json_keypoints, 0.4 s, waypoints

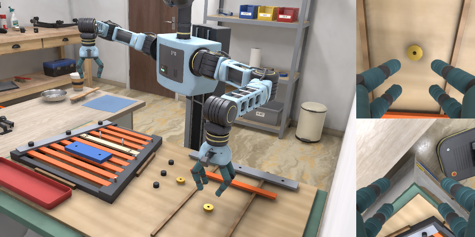R 400 -239 198, 0 0 -100, -94 34 0, 60, tips 19 -38 131, 19 38 131, -19 37 131, -19 -38 131. L 383 624 83, 2 1 -100, 48 -88 1, 35, tips 18 26 131, 19 -26 131, -19 -26 131, -19 26 131. Base. Camera 903 1178 587, -54 -75 -38, -82 57 4
{"right": {"points": [400.2, -239.5, 318.2, 438.0, -253.0, 198.3, 362.9, -225.9, 198.2], "thumb": [18.8, -38.2, 131.5], "index": [18.6, 37.8, 130.9], "middle": [-18.6, 37.4, 131.4], "ring": [-18.6, -37.7, 131.3]}, "left": {"points": [379.7, 622.9, 203.3, 396.0, 599.6, 83.5, 369.3, 648.1, 83.2], "thumb": [18.5, 25.9, 131.0], "index": [18.6, -25.7, 130.9], "middle": [-18.6, -25.8, 131.1], "ring": [-18.6, 25.7, 131.3]}, "base": [0.0, 0.0, 0.000]}

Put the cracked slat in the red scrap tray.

{"right": {"points": [399.9, -239.8, 318.3, 437.7, -253.2, 198.3, 362.6, -226.1, 198.2], "thumb": [18.8, -38.4, 131.5], "index": [18.6, 37.6, 131.6], "middle": [-18.6, 37.8, 131.4], "ring": [-18.6, -38.0, 131.3]}, "left": {"points": [378.6, 620.2, 205.6, 391.3, 596.7, 85.5, 365.9, 644.2, 85.7], "thumb": [18.4, 23.5, 131.0], "index": [18.6, -23.3, 130.8], "middle": [-18.6, -23.4, 131.1], "ring": [-18.6, 23.4, 131.3]}, "base": [0.2, 0.0, 0.000]}
